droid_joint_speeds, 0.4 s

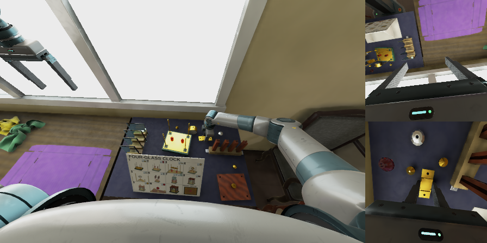R joints 57 24 -96 75 -117 65 -36, 588 -140 794, 0 0 -100, -100 -8 0, 38. L joints 131 75 -120 99 101 -98 22, 510 554 1307, 0 0 -100, 0 100 0, 128. Torso joints 921. Base. Camera 129 7 1636, 58 4 -81, 7 -100 0

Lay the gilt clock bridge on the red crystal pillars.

[0.13, 0.15, 0.03, 0.56, -0.03, 0.28, 0.41, 0.78, 0.00, 0.00, 0.00, 0.00, 0.00, 0.00, 0.00, 0.00, 0.000, 0.000, 0.000, 0.000]
